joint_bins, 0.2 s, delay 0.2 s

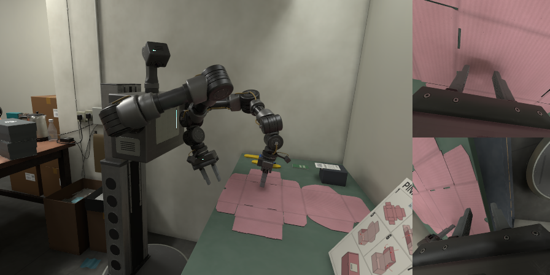R joints 116 -19 -116 138 -72 -21 150, 366 -24 71, 45 3 -89, -89 -6 -46, 40. L joints 100 12 -117 79 -70 22 -19, 559 140 31, -14 -1 -99, 7 -100 0, 50. Torso joints 656. Base. Camera 663 -970 493, -33 92 -23, 94 34 3

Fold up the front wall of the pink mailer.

128 128 128 128 128 128 128 94 126 128 127 126 129 127 126 116 128 128 128 128
